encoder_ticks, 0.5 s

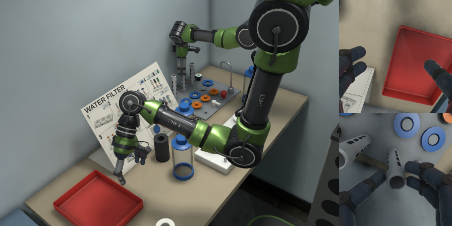R joints -3 40 45 -34 -70 -109, 720 -238 928, -3 5 -100, -50 86 6, 26, tips 0 -22 146, 12 21 147, -12 21 147. L joints 20 1 109 -38 -100 -110, 432 410 970, 1 -4 -100, -16 99 -4, 79, tips 0 49 146, 12 -48 147, -12 -48 147. Torso joints 744. Base. Camera -190 897 1774, 53 -59 -60, -77 -63 -6
2015,2507,2556,1659,1252,804,26,0,-22,146,12,21,147,-12,21,147,2271,2065,3290,1620,909,791,79,0,49,146,12,-48,147,-12,-48,147,744,0,0,2048

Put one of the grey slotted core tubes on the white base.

2015,2510,2544,1656,1260,811,3,0,-10,143,12,11,145,-12,11,145,2271,2065,3289,1620,909,792,80,0,49,146,12,-48,147,-12,-48,147,744,0,0,2048
